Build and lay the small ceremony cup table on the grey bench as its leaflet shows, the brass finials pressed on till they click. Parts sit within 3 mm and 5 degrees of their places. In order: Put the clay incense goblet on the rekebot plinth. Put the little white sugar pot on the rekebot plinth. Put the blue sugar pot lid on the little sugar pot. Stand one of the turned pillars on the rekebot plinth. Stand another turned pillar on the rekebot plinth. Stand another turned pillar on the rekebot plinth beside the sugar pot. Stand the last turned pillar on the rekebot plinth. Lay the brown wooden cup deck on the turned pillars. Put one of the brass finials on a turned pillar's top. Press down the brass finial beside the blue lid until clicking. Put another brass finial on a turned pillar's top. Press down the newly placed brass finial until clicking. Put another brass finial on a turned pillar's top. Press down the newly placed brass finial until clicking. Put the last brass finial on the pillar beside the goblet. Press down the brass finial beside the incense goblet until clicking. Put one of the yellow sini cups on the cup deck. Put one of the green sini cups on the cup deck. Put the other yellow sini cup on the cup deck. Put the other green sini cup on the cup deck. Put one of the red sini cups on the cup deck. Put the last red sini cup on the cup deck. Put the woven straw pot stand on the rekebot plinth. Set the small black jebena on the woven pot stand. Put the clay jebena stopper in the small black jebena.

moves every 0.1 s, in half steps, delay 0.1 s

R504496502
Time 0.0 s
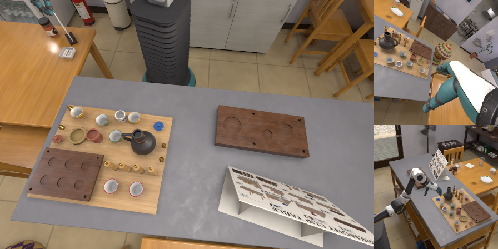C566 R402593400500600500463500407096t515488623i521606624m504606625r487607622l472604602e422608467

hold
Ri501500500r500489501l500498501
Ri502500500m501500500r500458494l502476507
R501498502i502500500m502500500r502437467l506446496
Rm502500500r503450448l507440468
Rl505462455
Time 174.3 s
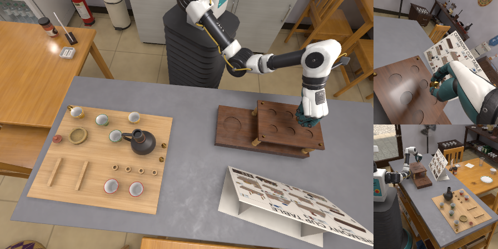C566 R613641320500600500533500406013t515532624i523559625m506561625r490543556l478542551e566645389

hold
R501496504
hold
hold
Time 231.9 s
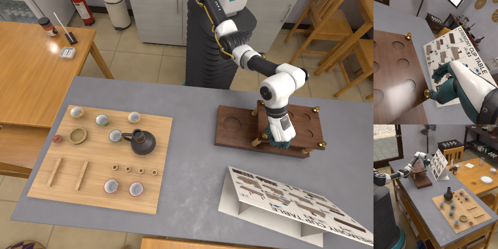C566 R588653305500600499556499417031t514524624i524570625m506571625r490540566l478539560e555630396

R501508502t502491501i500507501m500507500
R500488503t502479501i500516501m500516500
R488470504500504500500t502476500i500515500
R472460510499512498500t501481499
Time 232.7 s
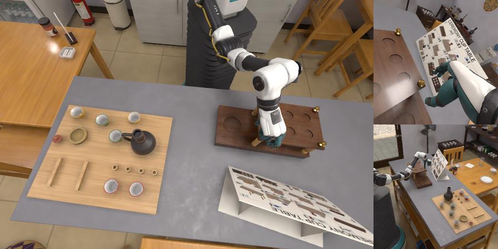C566 R575649308500600500538499408065t515506624i524586625m506586625r490540566l478539560e550639398

R405516525501540502500
R406514527501540502500
R407514528501540502500
R407514528500540500500
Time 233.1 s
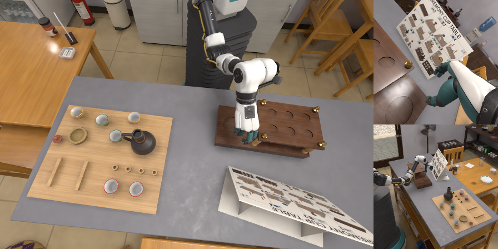C566 R556652313500600500512500401064t515507624i524586625m506586625r490540566l478539560e541650401

R406514527500540500500
R406514527501540502500
R408514526501540502500
R409514527501540502500
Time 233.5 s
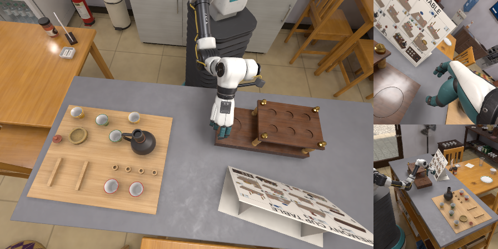C566 R537656318500600500485500401064t515507624i524586625m506586625r490540566l478539560e530657403

R409514527500540500500
R409514527500538500500
R406514527500538500500
R406514527501540502500
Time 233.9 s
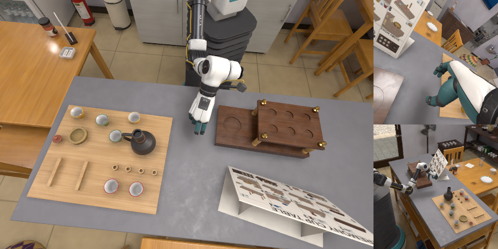C566 R519659322500600499459500409064t515507624i524586625m506586625r490540566l478539560e516661406

R406516527501540502500
R406516527501540502500
R407516528500540500500
R407516528500540500500
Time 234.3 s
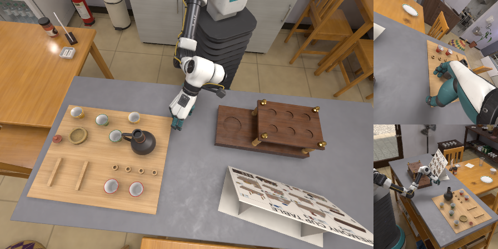C566 R500663327500600500436500423064t515507624i524586625m506586625r490540566l478539560e502662410

R407518528500540500500
R406518527500540500500
R408516526500540500500
R406516527501540502500
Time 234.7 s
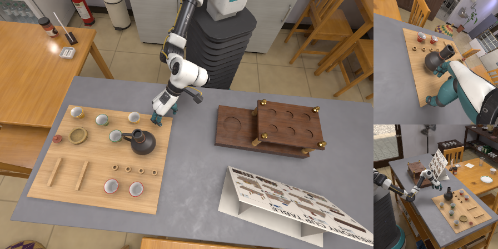C566 R482667332501600500418500443064t515507624i524586625m506586625r490540566l478539560e486659415

R409516527501540502500
R407518528500540500500
R408518526500540500500
R408516526500538500500
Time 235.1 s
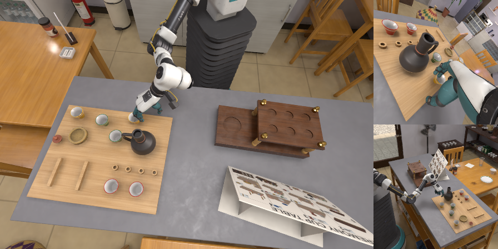C566 R463672337500600500406500467064t515507624i524586625m506586625r490540566l478539560e473653420

R410516526500538500500
R416516527498536501500
R439522521501526502500
R466524512501516502500
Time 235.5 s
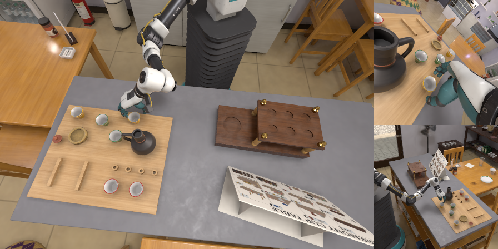C566 R447676341500600500401500490064t515507624i524586625m506586625r490540566l478539560e464646423

R488518504
hold
hold
R503496503
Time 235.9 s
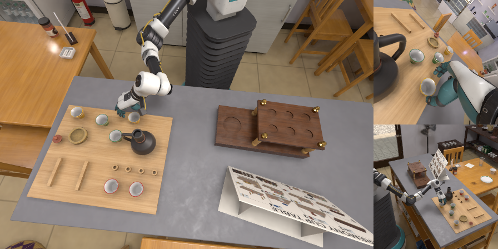C566 R446679341500600500400500493064t515507624i524586625m506586625r490540566l478539560e465647423

hold
R501508502
R502530499
R502544499
R503544500
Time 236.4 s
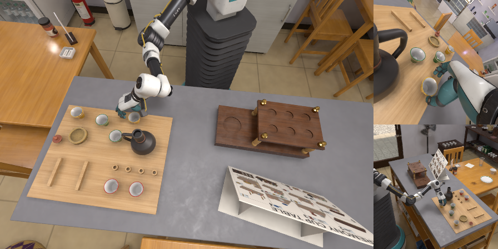C566 R446684341500600500400500493064t515507624i524586625m506586625r490540566l478539560e467650423

R501528502
R503512503
hold
hold
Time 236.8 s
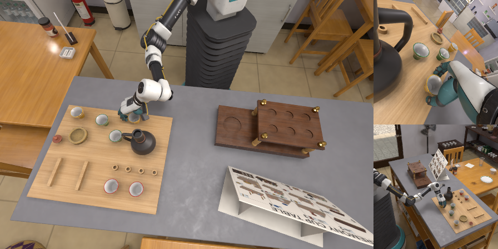C566 R446688341500600500400500493064t515507624i524586625m506586625r490540566l478539560e468652424

hold
Rt500505500i500494500m500495500
hold
Rt500505500i500494500m500495500
Rt500505500i500495500m500495500
